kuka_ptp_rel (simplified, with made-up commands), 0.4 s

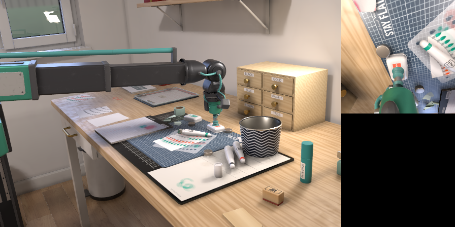R joints -77 85 174 208 0 -85 79, 239 838 16, 0 1 -100, -3 -100 -1, 40. Torso joints 539. Camera 1117 198 415, -84 45 -30, 50 87 -8

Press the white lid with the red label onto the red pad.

PTP_REL {A1 -0.01, A2 1.13, A3 -1.0, A4 -1.2, A5 0.00, A6 -1.07, A7 0.01}
